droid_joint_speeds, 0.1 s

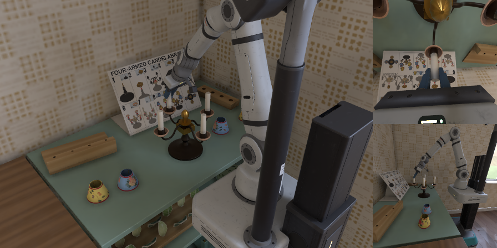R joints 9 17 121 30 15 -41, 596 -55 220, 50 5 -86, -9 100 0, 19. Torso joints 478. Base. Camera -419 694 928, 64 -53 -56, -64 -77 -1

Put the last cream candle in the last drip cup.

[0.00, 0.00, 0.00, 0.00, 0.00, 0.00, 0.71, 0.000, 0.000, 0.000, 0.00]
